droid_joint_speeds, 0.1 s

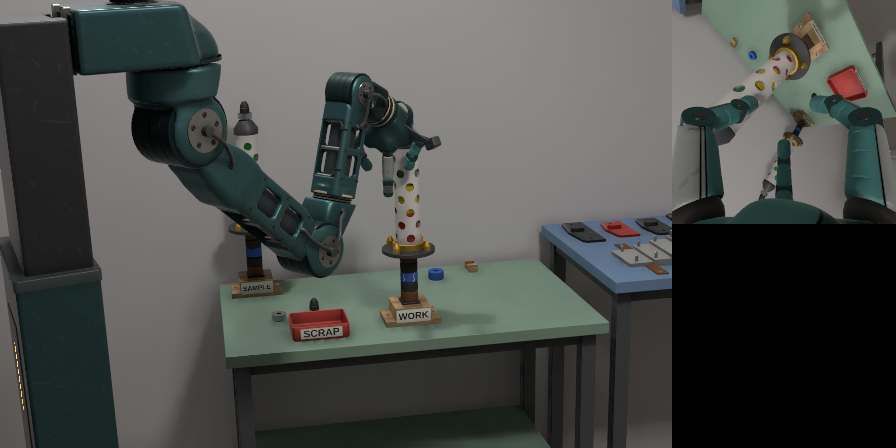R joints -25 41 122 1 -100 -146, 528 274 316, 23 51 -83, -96 0 -27, 70, tips 0 -44 152, 37 21 152, -37 22 152. Torso joints 572. Base. Camera -251 -1392 721, 36 90 -26, 92 -38 -4

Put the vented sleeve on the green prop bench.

[0.15, 0.26, -0.50, 0.27, 0.42, -0.02, 0.53, 0.000, 0.000, 0.000, 0.000, 0.000, 0.000, 0.000, 0.000, 0.000, 0.000, 0.000, 0.000, 0.00]
